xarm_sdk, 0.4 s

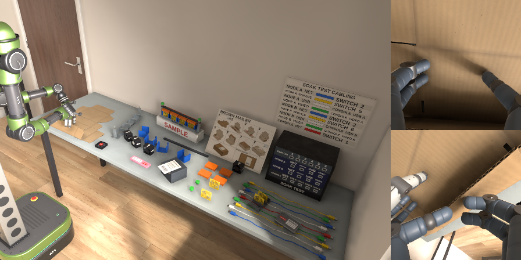R 443 -33 53, 10 36 -93, -67 -66 -33, 11, tips 0 -13 126, 12 18 129, -12 13 129. L 512 51 19, 1 1 -100, 4 -100 -1, 76, tips 0 47 145, 12 -44 147, -12 -48 147. Base. Camera -584 -1607 1143, 74 41 -54, 52 -85 7
right.set_servo_cartesian([443.0, -32.8, 52.5, -160.3, 10.1, -41.8])
right.set_gripper_position(76)
right.move_thumb(0.0, -12.9, 125.9)
right.move_index(11.5, 17.6, 128.9)
right.move_middle(-11.5, 13.4, 128.5)
left.set_servo_cartesian([511.7, 51.3, 18.9, -179.4, -0.7, 2.3])
left.set_gripper_position(511)
left.move_thumb(0.0, 46.7, 145.1)
left.move_index(11.5, -44.5, 146.5)
left.move_middle(-11.5, -47.8, 146.5)
base.move(0.0, 0.0, 0.0)

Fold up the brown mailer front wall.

right.set_servo_cartesian([431.2, -56.5, 93.7, -164.1, 6.6, -45.5])
right.set_gripper_position(319)
right.move_thumb(0.0, -31.8, 129.8)
right.move_index(11.5, 36.4, 131.8)
right.move_middle(-11.5, 30.5, 130.4)
left.set_servo_cartesian([506.3, 53.4, 4.0, -179.3, 0.1, 2.1])
left.set_gripper_position(410)
left.move_thumb(0.0, 46.2, 146.2)
left.move_index(11.5, -44.3, 146.7)
left.move_middle(-11.5, -41.3, 147.4)
